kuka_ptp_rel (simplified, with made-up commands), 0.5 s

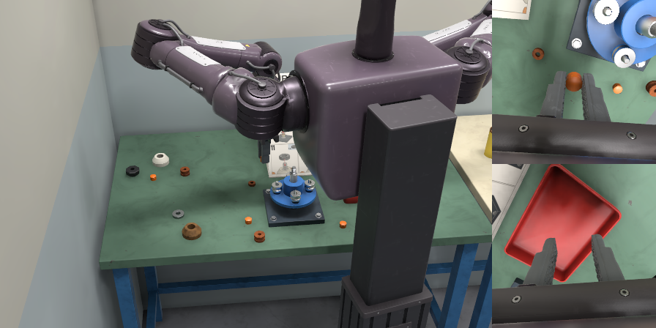R joints 104 55 -123 139 -70 -11 51, 296 -197 112, 1 0 -100, -88 -47 -1, 37. L joints 105 35 -115 122 -70 1 -96, 374 119 137, 0 0 -100, -100 1 0, 17. Torso joints 802. Base. Camera -929 546 1047, 79 -23 -56, -29 -96 -2

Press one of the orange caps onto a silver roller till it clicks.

R: PTP_REL {A1 0.08, A2 -0.05, A3 0.07, A4 0.00, A5 -0.07, A6 0.15, A7 0.06}
L: PTP_REL {A1 4.16, A2 -16.01, A3 6.35, A4 5.97, A5 0.23, A6 5.09, A7 21.42}
L: GRIP(0.0)
